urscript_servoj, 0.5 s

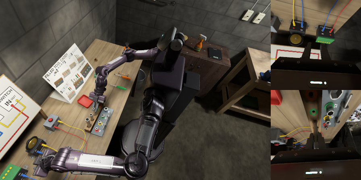R joints 62 11 -75 86 -58 -11 60, 441 188 122, 0 64 -77, -100 0 0, 12. L joints 31 96 -39 87 -42 2 95, 538 613 217, 64 10 -76, -15 99 1, 27. Torso joints 796. Base. Camera 128 653 1100, 7 -60 -79, -95 -27 13
servoj([1.0878, 0.1925, -1.3107, 1.5097, -1.0152, -0.1978, 1.0473]) # right
rq_move(227) # right
servoj([0.5436, 1.6739, -0.6772, 1.5199, -0.7366, 0.0333, 1.6658]) # left
rq_move(193) # left
set_torso([0.796])
set_base([0.000, 0.000, 0.0000])

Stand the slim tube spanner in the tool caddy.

servoj([1.0358, 0.1888, -1.3495, 1.4566, -0.9450, -0.2016, 0.9684]) # right
rq_move(255) # right
set_base([0.000, 0.000, -0.0001])
